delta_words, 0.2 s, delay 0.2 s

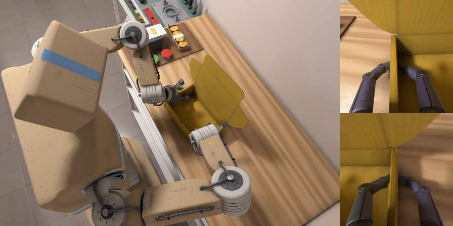R 268 914 357, 50 77 41, 56 8 -82, 6, tips 0 -14 144, 0 8 141. L 132 911 554, 63 65 43, 56 -1 -83, 4, tips 0 8 146, 0 -13 146. Base. Camera 936, 5 90 44, 100 -6 0

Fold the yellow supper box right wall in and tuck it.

R down 1 tipnear 1 close 6t500524487i500472484 L right 1 down 4 away 1 tipaway 1 tipright 1 close 4t500490496i500516493 B500500500
